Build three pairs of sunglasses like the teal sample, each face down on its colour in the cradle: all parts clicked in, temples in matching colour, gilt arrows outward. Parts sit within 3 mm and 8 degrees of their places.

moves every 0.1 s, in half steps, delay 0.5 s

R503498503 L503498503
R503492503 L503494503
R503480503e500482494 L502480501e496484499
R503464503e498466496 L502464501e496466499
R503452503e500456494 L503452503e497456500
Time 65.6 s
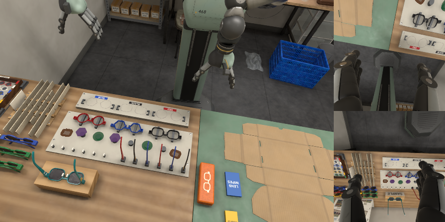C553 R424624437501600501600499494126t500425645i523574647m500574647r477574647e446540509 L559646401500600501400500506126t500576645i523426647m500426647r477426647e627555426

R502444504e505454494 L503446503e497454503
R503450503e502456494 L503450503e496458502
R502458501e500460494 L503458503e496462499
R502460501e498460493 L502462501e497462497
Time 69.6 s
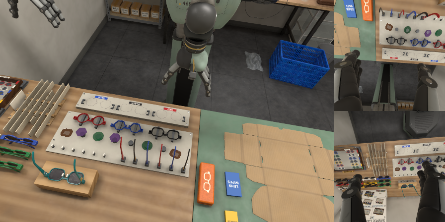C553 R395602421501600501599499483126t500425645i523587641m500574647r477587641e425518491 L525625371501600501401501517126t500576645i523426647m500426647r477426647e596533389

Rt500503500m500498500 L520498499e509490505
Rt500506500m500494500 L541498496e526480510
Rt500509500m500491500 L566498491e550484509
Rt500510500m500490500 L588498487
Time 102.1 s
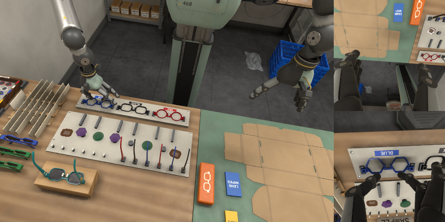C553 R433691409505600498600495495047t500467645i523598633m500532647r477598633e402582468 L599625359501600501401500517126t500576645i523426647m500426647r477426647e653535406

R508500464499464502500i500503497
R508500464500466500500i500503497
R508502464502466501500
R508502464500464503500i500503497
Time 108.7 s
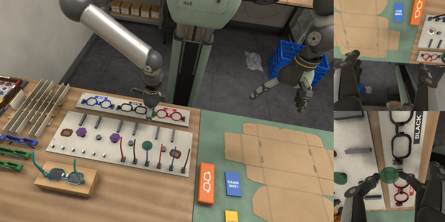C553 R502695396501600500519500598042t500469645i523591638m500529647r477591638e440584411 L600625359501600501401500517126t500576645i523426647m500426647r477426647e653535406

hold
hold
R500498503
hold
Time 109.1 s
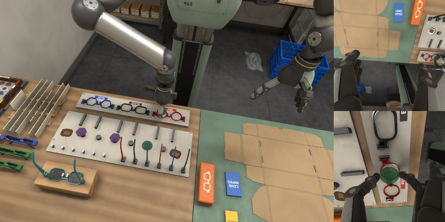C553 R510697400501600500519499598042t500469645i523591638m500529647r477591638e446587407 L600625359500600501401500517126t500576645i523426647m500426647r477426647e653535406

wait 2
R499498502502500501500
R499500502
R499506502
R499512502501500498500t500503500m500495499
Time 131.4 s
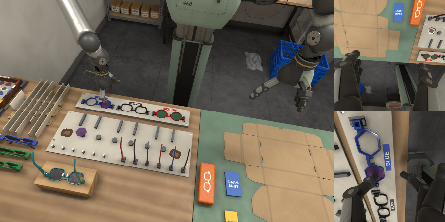C553 R443699421501600500519500598049t500466644i523602630m500533647r477600632e402584467 L599625359501600501401500517126t500576645i523426647m500426647r477426647e653535406

hold
Rt500494503
R501526508t500493504
R500528506
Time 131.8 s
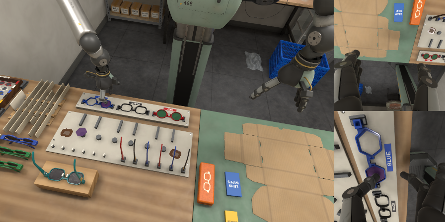C553 R443699420500600497519503598047t500469643i523602630m500533647r477600632e402585468 L600625359500600501401500517126t500576645i523426647m500426647r477426647e653535406

Rt500492504
R501530508t500491504
Rt500490504
Rt500489504
R501526508t500489504
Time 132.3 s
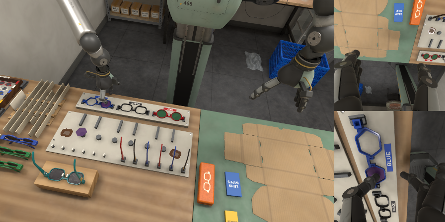C553 R443700420500600496519504598047t500469643i523602630m500533647r477600632e402585468 L600625359500600501401500517126t500576645i523426647m500426647r477426647e653535406

R501510508t500488504
R497490503t500487504m500501500r500504496
R492468482510496498500
R485450463506494500500t500497500
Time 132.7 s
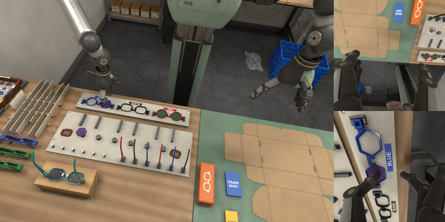C553 R443700420500600495519505598047t500469644i523602630m500533647r477600632e402585469 L600625359500600501401500517126t500576645i523426647m500426647r477426647e653535406

R476464436503492500500t500505498
R466490414503490500500t500507497
R459502401502488501500
R458504399500488500500e525494423
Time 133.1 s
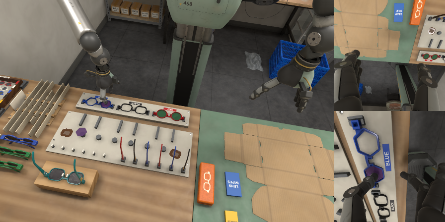C553 R443698420501600499518501598057t500459647i523602630m500533647r477600632e402585468 L599625358501600501401501517126t500576645i523426647m500426647r477426647e653535406

R459504401499488502500t500502499
R460502403499488502500
R461502408499488502500
R464504413499490502500
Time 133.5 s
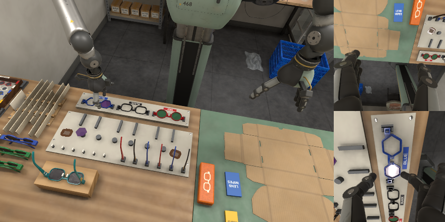C553 R436692404501600501511499599054t500462646i523602629m500534647r477600632e404583457 L599625359501600501401500517126t500576645i523426647m500426647r477426647e653535407

R475512441499494502500
R487518470497496500500
R494512489
hold
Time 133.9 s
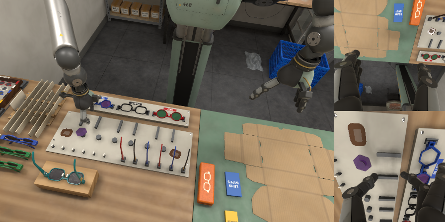C553 R427694382501600501502499600052t500465645i523602629m500534647r477600632e411583441 L599625359501600501401501517126t500576645i523426647m500426647r477426647e653535407

hold
hold
hold
R500506503502500501500
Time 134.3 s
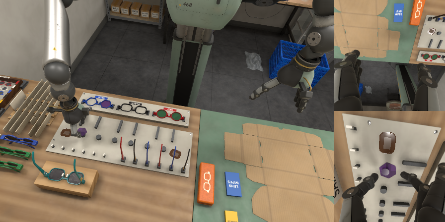C553 R422697370501600500497500600051t500465645i523602629m500534647r477600632e416585434 L599625358501600501401500517126t500576645i523426647m500426647r477426647e653535407

R500514503
R500516503
R500514503t500501500m500498500r500503497
R500508503t500505500m500495500
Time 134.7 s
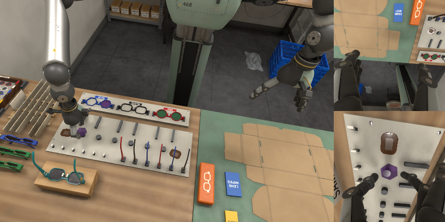C553 R422697370501600500497500600051t500465645i523602629m500534647r477600632e416585434 L599625359501600501401500517126t500576645i523426647m500426647r477426647e653535407

hold
Rt500505500m500495500r500503497
Rt500505500m500495500
Rt500505500m500495500
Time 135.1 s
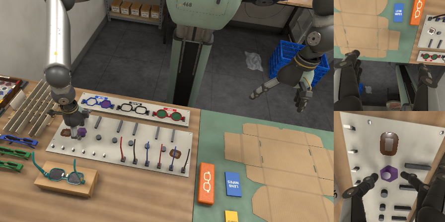C553 R422700370500600501497499600051t500465645i523602629m500534647r477600632e417587433 L599625359501600501401500517126t500576645i523426647m500426647r477426647e653535407

Rt500501500m500499500
Rt500502499i500498502m500495498r500502498
R502496504i500494505r500499500
R503482505t500504499m500494498r500499501
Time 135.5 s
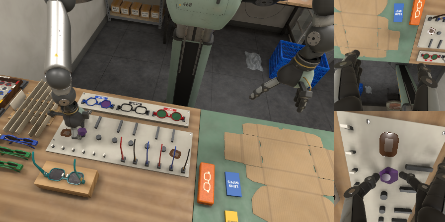C553 R422701370500600501497499600042t500469645i523602629m500529647r477599632e417587433 L599625359501600501401500517126t500576645i523426647m500426647r477426647e653535407

R502468513i500495504m500495499r500499500
R503468540500504500500i500495504r500501499
R503476569500510500500i500495503e465482555
R503488590500514500500r500496503e462484568
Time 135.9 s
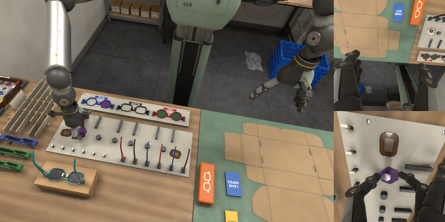C553 R422701370500600501497499600040t500470645i523601630m500527646r477598633e417587433 L599625359501600501401500517126t500576645i523426647m500426647r477426647e653535407

R504494602500514500500
R504498605500514500500i500499501
R505498600500514500500
R507500599501514498500
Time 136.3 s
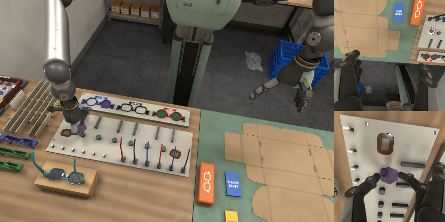C553 R422695376500600500499500600039t500470645i523595636m500527646r477596634e411583441 L599625358501600501401500517126t500576645i523426647m500426647r477426647e653535407

R506502590501512498500
R504508562500508500500
R502514534500504500500
R501512514
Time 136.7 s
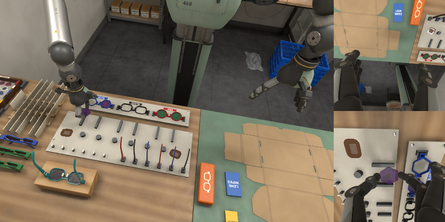C553 R423694398500600500510500599039t500470645i523592637m500527646r477592637e403582460 L599625359501600501401500517126t500576645i523426647m500426647r477426647e653535406

hold
hold
hold
hold
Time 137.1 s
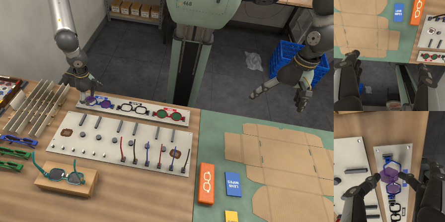C553 R424695414500600500518500598039t500470645i523591638m500527646r477592638e401583472 L599625359501600501401500517126t500576645i523426647m500426647r477426647e653535406

hold
hold
R500508500
R498518499t500503500m500496500
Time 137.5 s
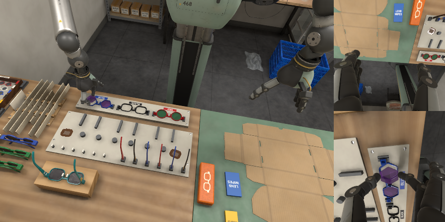C553 R424697415500600500518500598039t500470645i523591638m500527646r477592638e401583472 L599625358501600501401500517126t500576645i523426647m500426647r477426647e653535406

R500512500t500501500m500499500
Rt500499500m500500499
R502500501498500499500m500501500
Rt500499500
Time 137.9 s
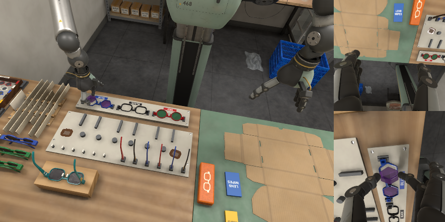C553 R424697415500600500518500598039t500470645i523591638m500527646r477592638e401584472 L599625359501600501401500517126t500576645i523426647m500426647r477426647e653535406

Rt500498500m500501500
Rt500496500m500503500
Rt500496500m500505500
hold
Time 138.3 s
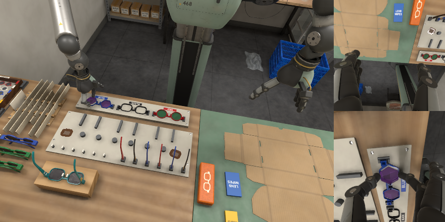C553 R423699414501600500518500598041t500470645i523591638m500528646r477592638e401584471 L599625359501600501401500517126t500576645i523426647m500426647r477426647e653535406

Ri500501499r500501499
R502496504i500506495m500501500r500506496
R504488511i500509493r500508494
R505480518i500509493m500500501r500508494
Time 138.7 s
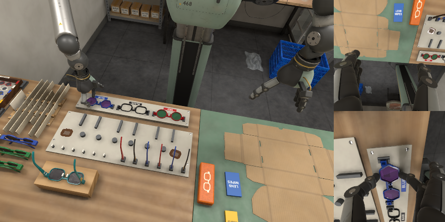C553 R423699414501600500518500598045t500468645i523591638m500530646r477592638e401584471 L599625359501600501401500517126t500576645i523426647m500426647r477426647e653535406

R509484535r500505495
R510494549502500501500i500504497r500503497
R508506539r500502498
R506516521r500504496
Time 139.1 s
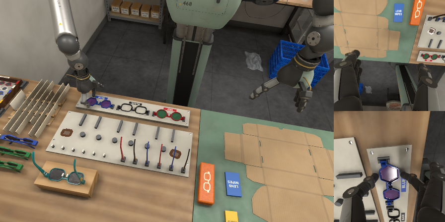C553 R423699415501600500518500598050t500466645i523594636m500533646r477595635e401584473 L599625359501600501401500517126t500576645i523426647m500426647r477426647e653535406

R503520508501500498500r500504496
R502520501
R502526504t500498501
R500530506
